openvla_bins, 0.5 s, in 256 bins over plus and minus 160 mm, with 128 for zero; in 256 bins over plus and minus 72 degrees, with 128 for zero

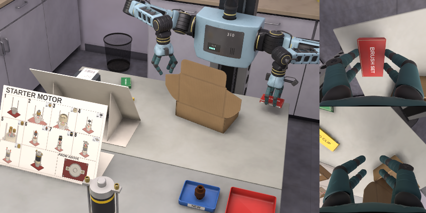R 22 -169 1965, 4 85 53, 95 -19 23, 30, tips 19 -23 131, 19 23 131, -19 23 131, -19 -23 131. L 513 -32 1956, -3 83 56, -47 48 -74, 49, tips 19 31 131, 19 -35 131, -19 -34 131, -19 32 131. Base. Camera 1124, 3 -83 -56

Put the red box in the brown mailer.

128 128 128 128 128 128 68 128 128 128 128 128 128 128 128 128 128 128 128 128 127 124 128 128 128 78 128 128 128 128 129 127 128 128 128 128 128 128 128 128 128
